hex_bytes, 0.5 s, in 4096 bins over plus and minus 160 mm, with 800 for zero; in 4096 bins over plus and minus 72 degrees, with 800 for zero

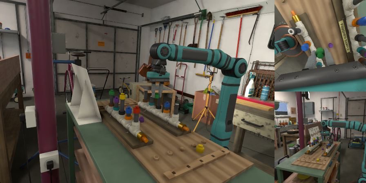R 113 200 829, 0 100 -1, -94 0 -34, 28. Camera 376, 1 22 98, 100 -6 0

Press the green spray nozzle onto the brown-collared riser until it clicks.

28D75E656800800800FF3
